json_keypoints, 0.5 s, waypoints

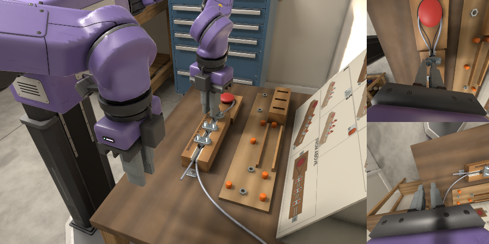R 417 -277 143, 0 0 -100, 1 100 0, 18. L 422 39 63, 0 0 -100, 97 -23 0, 12. Base. Camera 623 -520 472, -36 71 -60, 91 42 -5
{"right": {"points": [417.8, -276.9, 262.9, 417.1, -295.8, 142.9, 417.5, -258.1, 142.9]}, "left": {"points": [421.7, 38.9, 183.1, 437.3, 35.2, 63.1, 406.0, 42.5, 63.1]}, "base": [0.0, 0.0, 0.000]}

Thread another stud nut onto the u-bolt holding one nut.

{"right": {"points": [418.4, -276.7, 262.6, 417.5, -295.6, 142.7, 418.0, -258.0, 142.6]}, "left": {"points": [416.7, 42.0, 180.9, 423.5, 34.8, 60.9, 409.7, 49.3, 60.9]}}
